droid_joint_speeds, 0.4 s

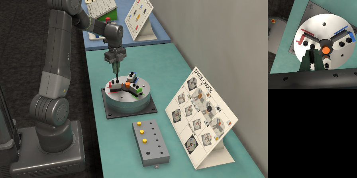R joints -54 34 88 0 57 -66, 391 354 210, 0 1 -100, 86 50 0, 8. Torso joints 509. Base. Camera 195 -969 1051, 17 79 -59, 98 -22 0

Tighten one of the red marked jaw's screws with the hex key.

[0.00, 0.01, 0.00, 0.00, -0.01, 0.00, 1.00, 0.000, 0.000, 0.000, 0.000]
